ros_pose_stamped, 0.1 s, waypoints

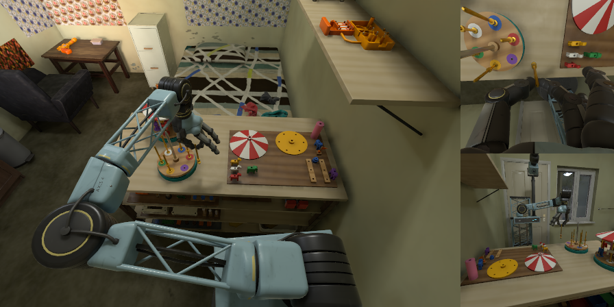R 580 307 238, -2 -9 -100, -17 -98 9, 2, tips 0 -15 176, 30 94 176, 0 11 178, -30 99 175. Camera 14 198 899, 61 -5 -79, -8 -100 0
pose: {position: {x: 0.5804, y: 0.3066, z: 0.2383}, orientation: {x: 0.995, y: -0.084, z: -0.004, w: 0.047}}
gripper: {position: 0.0022}
thumb: {thumb_x: 0.0000, thumb_y: -0.0147, thumb_z: 0.1756}
index: {index_x: 0.0303, index_y: 0.0942, index_z: 0.1763}
middle: {middle_x: 0.0000, middle_y: 0.0108, middle_z: 0.1781}
ring: {ring_x: -0.0303, ring_y: 0.0988, ring_z: 0.1746}

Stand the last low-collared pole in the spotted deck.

pose: {position: {x: 0.5862, y: 0.3394, z: 0.2355}, orientation: {x: 0.993, y: -0.113, z: -0.004, w: 0.041}}
gripper: {position: 0.0000}
thumb: {thumb_x: 0.0000, thumb_y: -0.0071, thumb_z: 0.1720}
index: {index_x: 0.0303, index_y: 0.0941, index_z: 0.1763}
middle: {middle_x: 0.0000, middle_y: -0.0025, middle_z: 0.1720}
ring: {ring_x: -0.0303, ring_y: 0.0968, ring_z: 0.1751}
